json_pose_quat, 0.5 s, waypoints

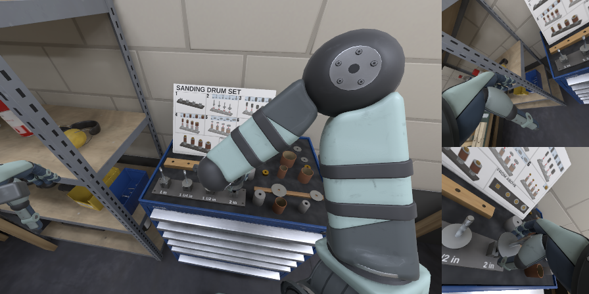R 408 -205 84, 2 0 -100, 55 -83 1, 50, tips 13 6 104, 20 68 106, 5 68 105, -8 36 47. L 398 199 273, 1 -1 -100, -100 0 -1, 81, tips 13 10 103, 18 -89 104, 3 -89 105, -11 -90 102. Base. Camera 129 -32 549, 67 -29 -68, -39 -92 0
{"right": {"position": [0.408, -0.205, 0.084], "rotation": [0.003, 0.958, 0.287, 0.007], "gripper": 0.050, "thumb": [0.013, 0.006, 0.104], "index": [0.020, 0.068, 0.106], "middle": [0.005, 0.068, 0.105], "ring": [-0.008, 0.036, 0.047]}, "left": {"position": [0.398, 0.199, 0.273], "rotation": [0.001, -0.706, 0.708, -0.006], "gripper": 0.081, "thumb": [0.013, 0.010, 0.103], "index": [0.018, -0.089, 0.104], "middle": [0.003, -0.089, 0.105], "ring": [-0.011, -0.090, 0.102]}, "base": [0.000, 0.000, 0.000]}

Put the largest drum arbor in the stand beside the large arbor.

{"right": {"position": [0.408, -0.207, 0.055], "rotation": [-0.001, 0.958, 0.287, 0.015], "gripper": 0.035, "thumb": [0.013, 0.016, 0.104], "index": [0.019, 0.064, 0.105], "middle": [0.005, 0.063, 0.104]}, "left": {"position": [0.399, 0.199, 0.272], "rotation": [0.000, -0.706, 0.708, -0.007]}}
